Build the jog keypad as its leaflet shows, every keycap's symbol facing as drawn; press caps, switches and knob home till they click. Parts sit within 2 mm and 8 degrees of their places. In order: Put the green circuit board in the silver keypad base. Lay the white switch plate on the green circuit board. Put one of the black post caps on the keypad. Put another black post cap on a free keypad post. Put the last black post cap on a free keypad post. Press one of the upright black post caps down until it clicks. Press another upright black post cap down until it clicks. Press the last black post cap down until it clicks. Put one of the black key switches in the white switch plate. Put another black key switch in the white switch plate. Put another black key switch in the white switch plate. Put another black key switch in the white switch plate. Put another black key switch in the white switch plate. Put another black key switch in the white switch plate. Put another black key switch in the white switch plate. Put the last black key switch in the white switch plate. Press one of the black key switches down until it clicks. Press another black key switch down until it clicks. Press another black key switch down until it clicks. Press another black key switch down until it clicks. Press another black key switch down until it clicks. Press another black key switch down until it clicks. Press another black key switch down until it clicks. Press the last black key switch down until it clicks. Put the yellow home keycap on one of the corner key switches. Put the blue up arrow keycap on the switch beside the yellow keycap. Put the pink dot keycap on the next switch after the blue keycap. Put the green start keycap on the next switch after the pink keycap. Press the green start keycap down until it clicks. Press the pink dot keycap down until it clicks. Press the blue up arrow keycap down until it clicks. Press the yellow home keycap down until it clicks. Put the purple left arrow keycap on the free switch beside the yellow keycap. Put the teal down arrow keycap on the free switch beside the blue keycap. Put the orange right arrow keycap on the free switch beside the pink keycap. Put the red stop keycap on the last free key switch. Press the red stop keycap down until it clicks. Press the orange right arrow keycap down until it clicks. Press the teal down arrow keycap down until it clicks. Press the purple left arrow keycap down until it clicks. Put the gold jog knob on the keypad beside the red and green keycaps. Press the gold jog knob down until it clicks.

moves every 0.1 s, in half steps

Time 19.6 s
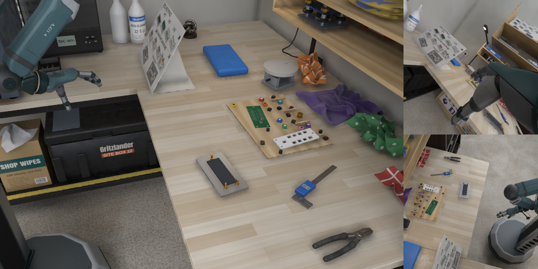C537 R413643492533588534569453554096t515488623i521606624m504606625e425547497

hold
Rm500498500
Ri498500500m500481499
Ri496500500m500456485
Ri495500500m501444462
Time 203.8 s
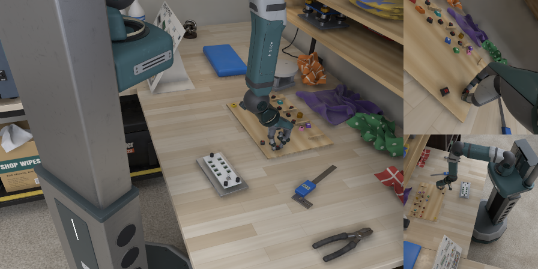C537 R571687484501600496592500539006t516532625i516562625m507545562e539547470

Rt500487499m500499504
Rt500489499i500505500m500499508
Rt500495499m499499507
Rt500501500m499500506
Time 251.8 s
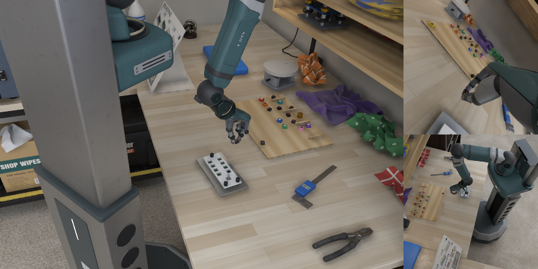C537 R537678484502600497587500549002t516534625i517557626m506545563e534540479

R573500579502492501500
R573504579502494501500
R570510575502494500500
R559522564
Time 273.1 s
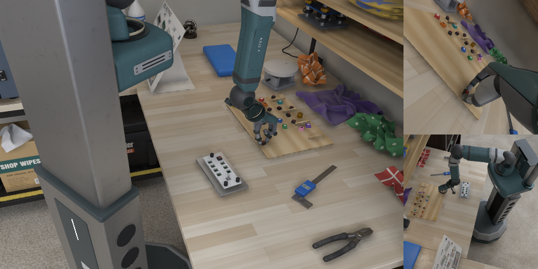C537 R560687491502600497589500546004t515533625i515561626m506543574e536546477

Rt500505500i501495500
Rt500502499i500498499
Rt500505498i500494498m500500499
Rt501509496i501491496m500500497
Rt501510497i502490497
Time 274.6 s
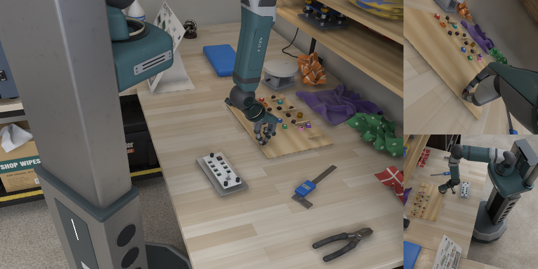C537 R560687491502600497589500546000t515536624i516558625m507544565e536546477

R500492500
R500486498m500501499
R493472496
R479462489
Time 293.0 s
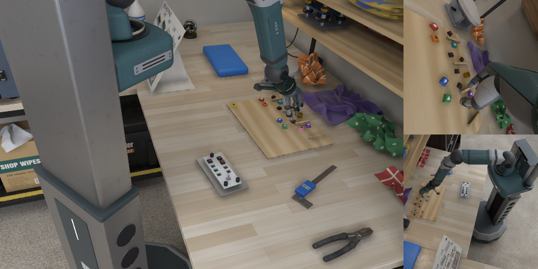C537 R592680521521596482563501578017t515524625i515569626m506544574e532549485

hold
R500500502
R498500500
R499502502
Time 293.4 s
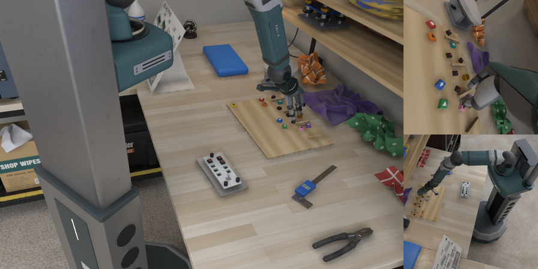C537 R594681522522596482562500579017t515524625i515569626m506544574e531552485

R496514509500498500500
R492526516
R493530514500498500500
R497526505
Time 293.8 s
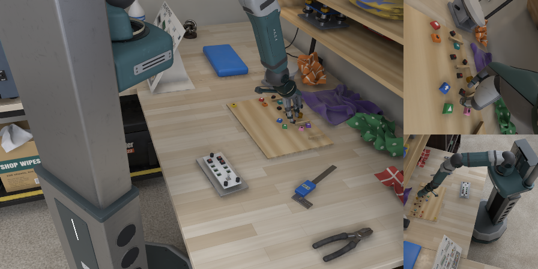C537 R593685525522596483561500579017t515524625i515569626m506544574e530556486

R498516500
hold
hold
hold
Rt500506500i500494500
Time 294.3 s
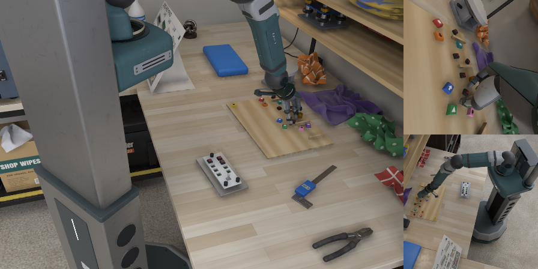C537 R593687525522596483561500579017t515524625i515569626m506544574e530558486

hold
Rt500506500i500494500
Rt500505500i500494500
Rt500504500i500494500
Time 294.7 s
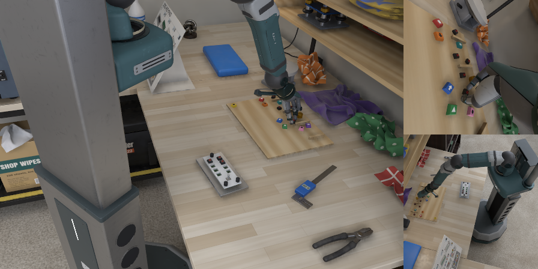C537 R593687525522596483561500579007t515531625i516562626m506544574e530558486

Rt500505500i501494500
Rt500505500i501493500
Rt500501499i501497499
Rt500504499i500495498m500500499
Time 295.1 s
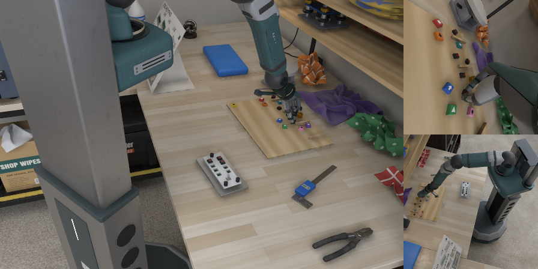C537 R593687525522596483561500579002t515534625i516558627m506544574e530558486

Rt500504498m500500497
R502500500503506503500t500507499i500494499
R504500499509516510500m500500497
R505500497514528515500
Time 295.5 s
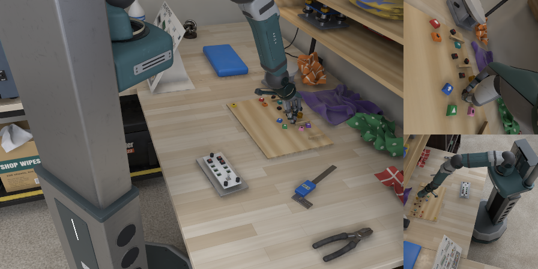C537 R593687525519597484565500576001t515534625i516557626m506544571e530558486

R505500497519534518500i501494498m500500497
R503502497519536518500
R503502497518534516500
R501502498515526511500
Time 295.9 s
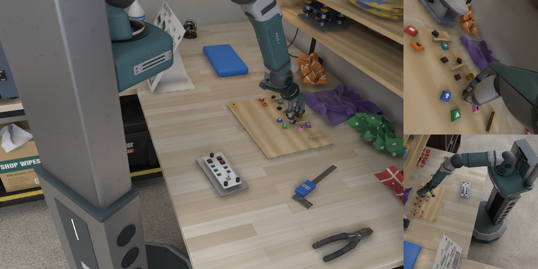C537 R593687525504600495581500559001t514534625i516557626m506544568e531558484

R501502498
R500502498502504501500t503506498
hold
hold
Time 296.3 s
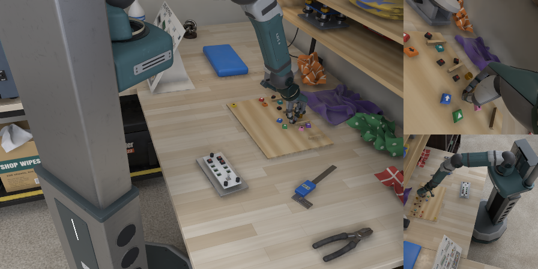C537 R593687525501600498584500553001t515534625i516557626m506544568e531558484

R500500500t500503499i500497499
R500498500t499500500i500501500
Rt499498500i500502500
R500498500498498499500t499496500i499504500
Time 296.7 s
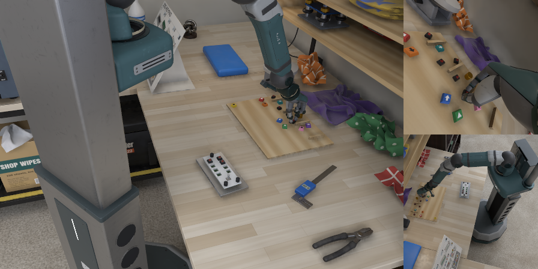C537 R593687525501600498584500554003t515533625i516558626m506544568e531558484

R500500502493488496500t499490500i499511499m500500502
R499502502488480493500t500490499i499513499m500499503
R499502502490484492500t501494500i500509500m500499504
Rt501498500i500504500
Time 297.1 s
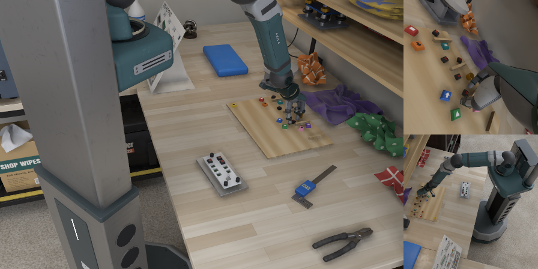C537 R593687525506600492579500562018t515523624i515570625m507543571e531558485

Rm500500502
R500500500500500500500m500501502
Rt500507500i500495500
R500502500
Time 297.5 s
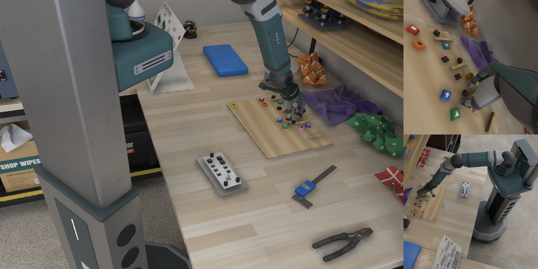C537 R593687525506599492578500562015t515526625i515568626m507543574e531558485

Ri500495500
Rt500505500i500494500
Rt500505500i500494500
Rt500505500i501494500
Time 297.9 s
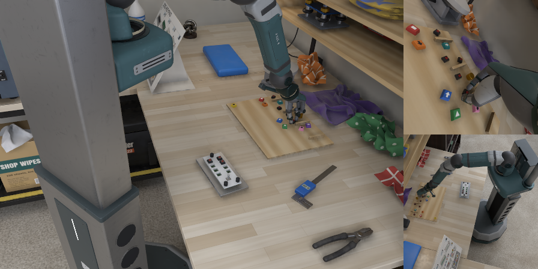C537 R593687525506599492578500562005t515533625i515561626m507544574e531559485

Rt500505500i501494500
Rt500505500i501494500
Rt500503499i500497499
R498498500t501507497i501493497m500500498
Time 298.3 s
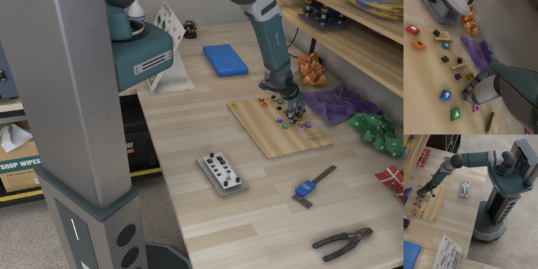C537 R593687525506599492578500562002t515535625i516559626m507544574e531559485

R498496500t501511496i502490496m500500497
R500492500
R500486498i501490497m500500497
R494472493m500500497
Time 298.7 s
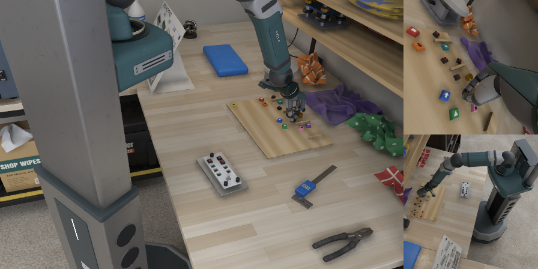C537 R593685525506599492578500562000t516536624i516558625m507544571e531557485

R484460485m500500497
R458462463500502500500m500500497
R430472441
R414486428500504502500t501511497m500500497
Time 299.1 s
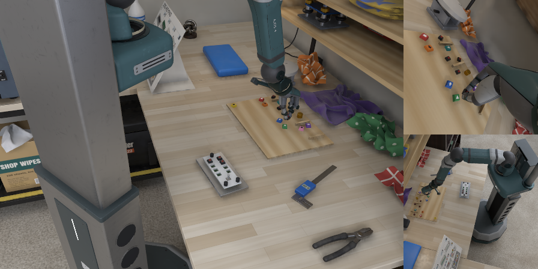C537 R583678516507599492579499561000t516536624i516558626m507544567e532544484

R411496423499504502500
R410500419499506502500m500500497
R410500419500506500500
R409502422500506500500
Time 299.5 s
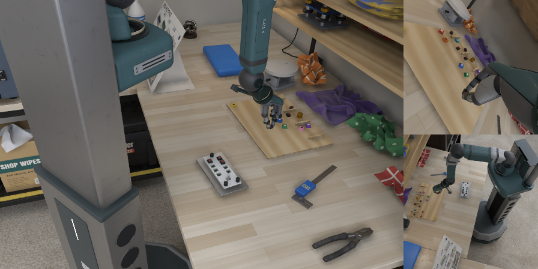C537 R564677500507599492581499558000t516536624i516558626m507544564e533537481

R409504422498506500500i502490496m500501498
R411502421499508502500
R411502421499508502500
R411502421500510500500
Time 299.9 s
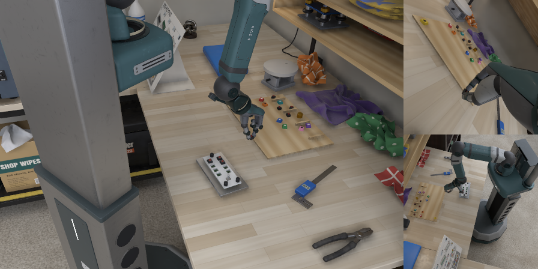C537 R545677485505600492584500554001t516536625i516558625m507545562e535537478

R411502421500510500500
R411502421500512500500
R411502421498512500500
R411504421498516500500
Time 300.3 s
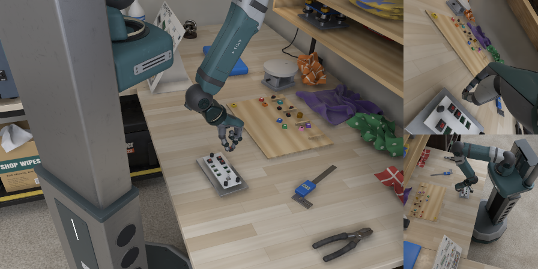C537 R527677469505599491588500547001t516536625i516558625m507545562e538544472

R416508426500516500500
R440516447500514500500
R465520467
R484518483498504500500
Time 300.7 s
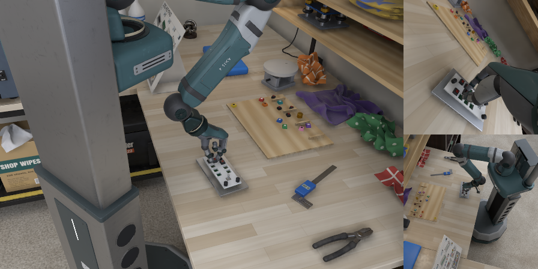C537 R516680459504599491592500539001t516536625i516558625m507545562e540556464

R491512490
R497506495500502500500
hold
hold
R500500500
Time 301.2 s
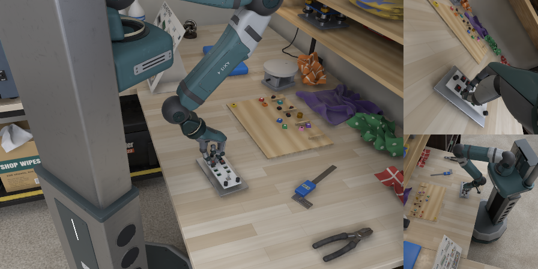C537 R515681458504599491592500538001t516536625i516558625m507545562e540559463

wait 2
R500504500500502500500
R500508500
R500508500
R502506500500502500500
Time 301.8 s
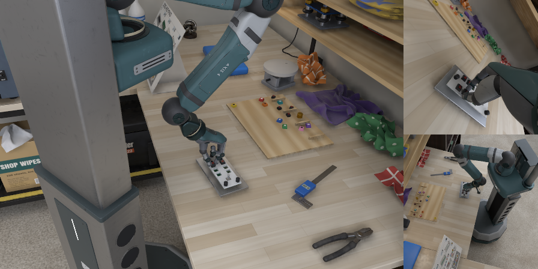C537 R515683458504600491593500538001t516536625i516558625m507545562e540560463

R502504500
R500504500
R500504500500500500500
hold
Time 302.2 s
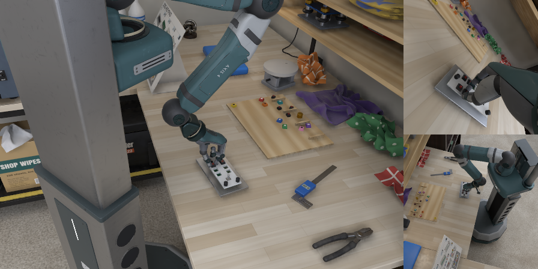C537 R515683458504600491593500537001t516536625i516558625m507545562e540560462

hold
Rt501505499i501495499
Rt500501500i500500501
Rt500498500i500502500
Rt500496500i500505500
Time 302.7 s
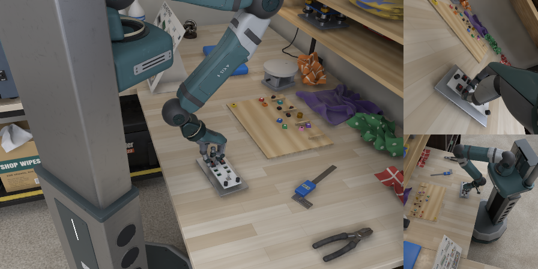C537 R515683458504600491593500537002t516534625i516558626m507545562e540560462

R500502500t500493499i499507499m500500502
Ri499508500m500497504
Rt499497500i498508500m500500506
Ri499506500m500498506
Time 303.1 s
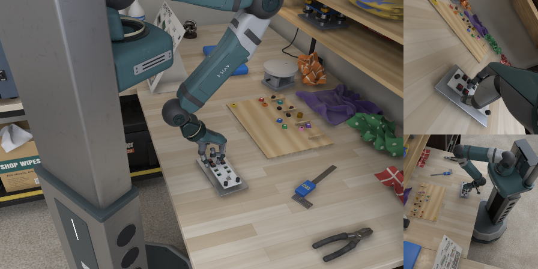C537 R515683458504600491593500537011t515528624i516566625m507543566e540560462

R500492502i499504500m499500507
R503478503500498500500
R517470520500494500500i500499501m500501503
R541472550502488501500i500496501m500501502
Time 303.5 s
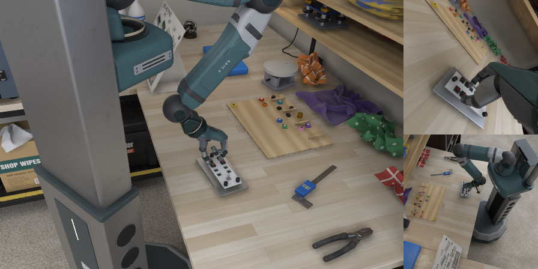C537 R516680460504600491592500539013t515528625i515570625m506543572e540556464

R562480575502484501500i500495500
R572490593502482501500
R576496599505484503500m500500501
R579498602505486503500i500499500
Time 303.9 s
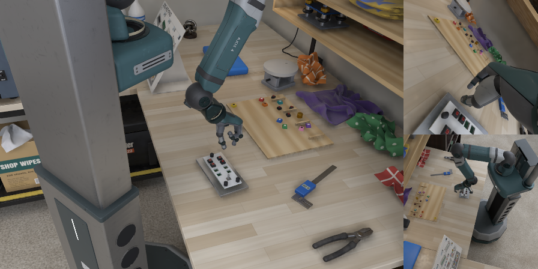C537 R528677475504600494588500548011t515528625i515565625m506544574e536543476

R579498602504488501500
R579498602504490501500
R579498602505492503500
R579498602505494503500
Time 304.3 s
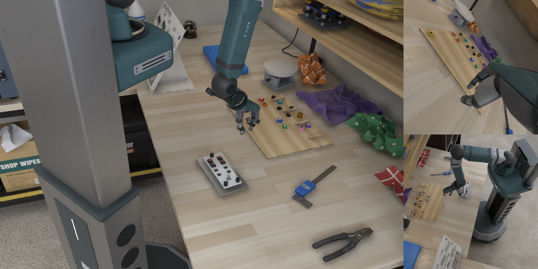C537 R547677498502600497583500555011t515528625i515565625m506543574e531537484

R579500602505496503500
R579500602
R579498602504498501500
R578498600504498501500
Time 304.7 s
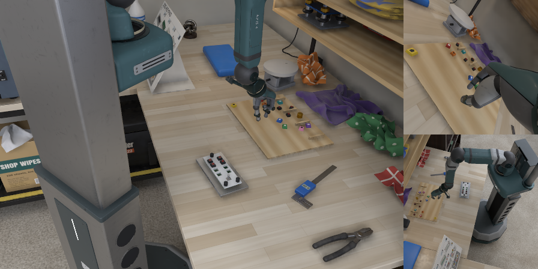C537 R563678518500600499582500557011t515528625i515565625m506543574e528538489

R578498600504498501500
R580502600505500503500
R574506591
R560516576
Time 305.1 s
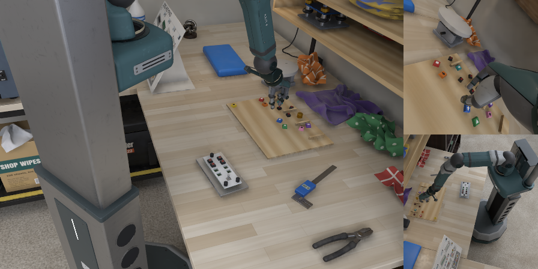C537 R578678536498600502582501558011t515528625i515565625m506543574e526548493

R539518550502500500500
R518512522
R503504505
hold
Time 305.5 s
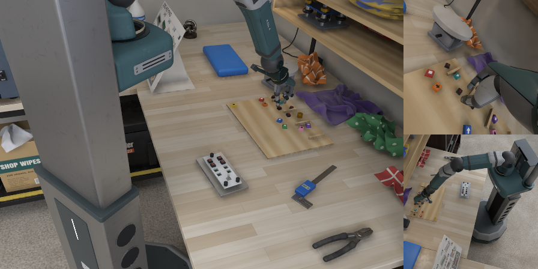C537 R585681545498600502582501558011t515528625i515565625m506543574e525555493

hold
R500514510500498500500t500496500i500505500
R499526521
R498532517i500504500
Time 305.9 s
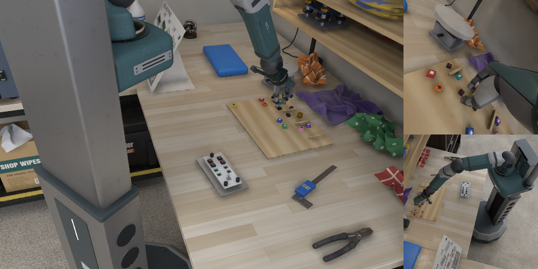C537 R585683547498600502581501559015t515526625i515568625m506544574e524559494

R499526506
R500516500
hold
hold
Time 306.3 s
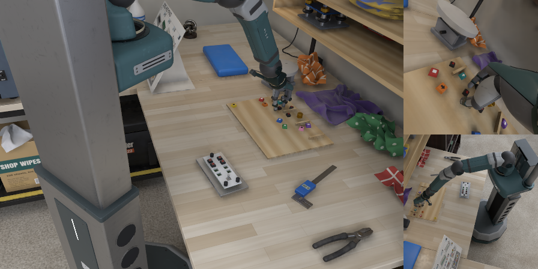C537 R584687548498600503581500559017t515524625i515569625m506544574e524563494

hold
Rt501508500i500495500
hold
Ri500495500
Rt500506500i500494500
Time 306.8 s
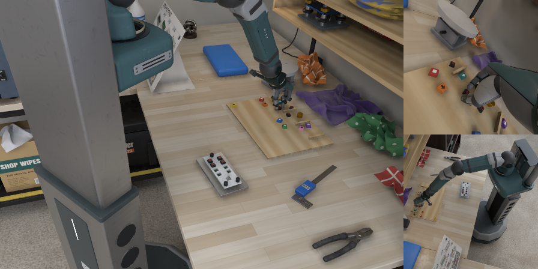C537 R584687548498600503581500559009t515531625i515566626m506544574e524563494

Rt499506500i500494500
Ri500494500
Rt500506500i501494500
Rt501504499i501496499
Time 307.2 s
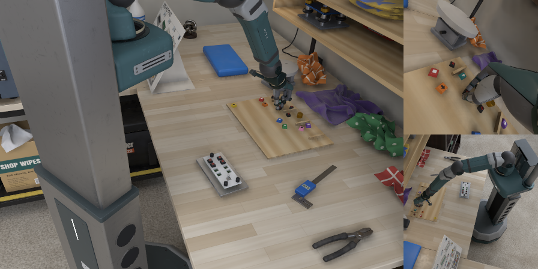C537 R584687548498600503581500559001t515535625i515560626m506544574e524563494

R500500500t501505498i501495498m500500497
hold
R500500502497492497500m500500497
R499500502489482490500i500496499m500500497
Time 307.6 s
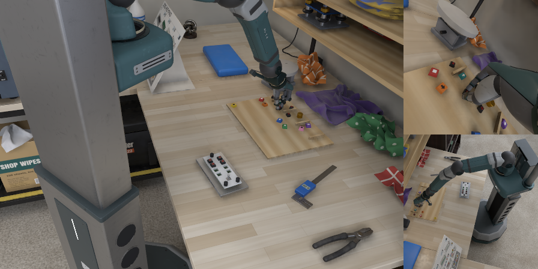C537 R585687548498600502580500560001t515536625i516559626m506544572e524563494

R497500503484470485500
R497502503482466484500
R497502503483466481500
R495502503485468481500
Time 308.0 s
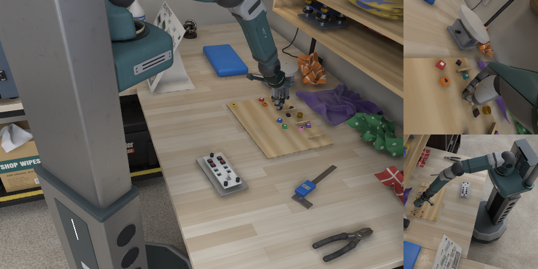C537 R584687548510599491565500576001t515536625i516560626m506544570e523564495

R494500501488476486500
R498500500494488493500
hold
R500502500
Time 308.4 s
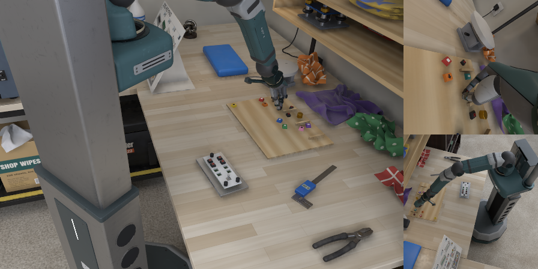C537 R584687548518598488556500583001t515536625i516560626m506544569e522563495

hold
hold
R500498500t500503499i500497499m500500499
Rt500501500i500499500
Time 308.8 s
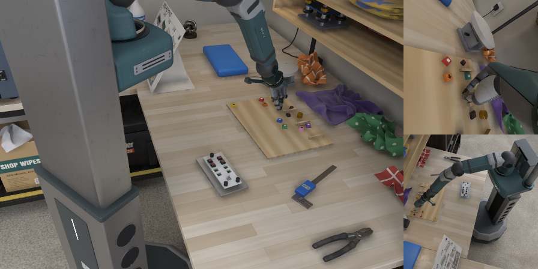C537 R584687548518598488556500583001t515536625i516560626m506544569e522563495

R500498500t500499500i500501500m500500501
R500498500500502502500t500497500i500503500m500500501
R502500500506512507500t500495500i499505500
R504500499509520512500t500488499i499512499m500500502
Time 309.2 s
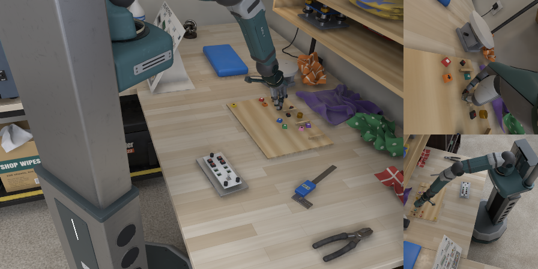C537 R584687548516598489558500581005t515533625i515562626m507544570e523563495

R502502500507516511500t500490500i499508500
Rt500493500i500505500m500500502
R500500500t500498500m500500502
hold
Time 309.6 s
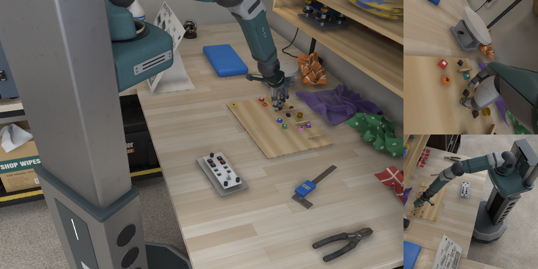C537 R584687548510599491564501577018t515524624i515570626m507544573e523563495

Rm500500502
R501500498
R501502498
R502502500
hold
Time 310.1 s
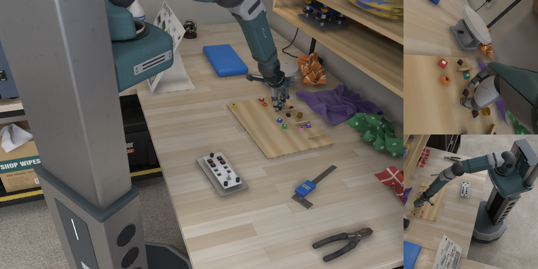C537 R585687548510599491564501577018t515524624i515570626m507544574e523564495

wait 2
Rt500505500i500494500
hold
Ri500493500
Rt500504500i501493500
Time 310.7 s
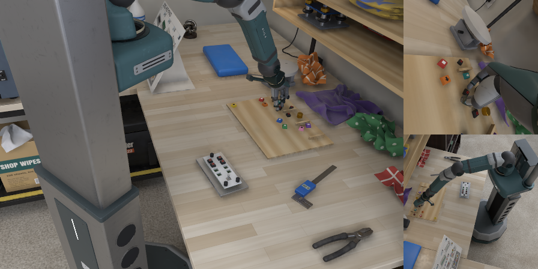C537 R585687548510599491564501577011t515529624i515565626m507544574e523564495

Rt500504500i501493500
Rt500504500i501493500
Rt500504500i501493500
Rt500504500i501493500
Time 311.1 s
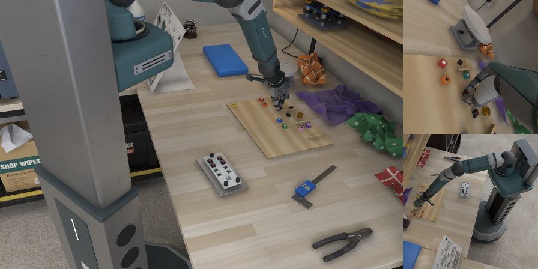C537 R585687548510599491564501577004t515532625i516558626m507544574e523564495

Rt500503499i500495498
Rt501507498i501492497m500500498
Rt501511496i502490495m500500497
hold
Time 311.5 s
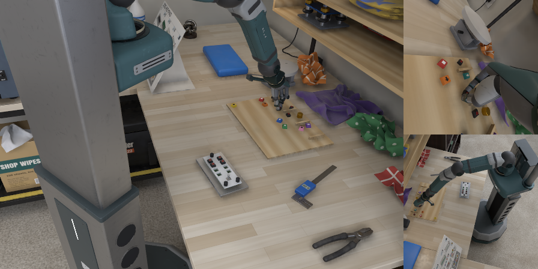C537 R585687548510599491564501577002t515532625i516556626m507544573e523564495

Rt501512496i502489496m500500497
R500496500m500500497
R500492500t501511497m500500497
R502488500
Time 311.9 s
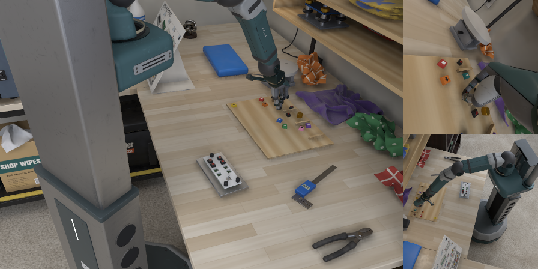C537 R584686548510599491564501577001t515534624i517556626m507544569e523563495

R499480496m500500497
R496466491
R481462472500502500500
R463466443500504500500m500500497
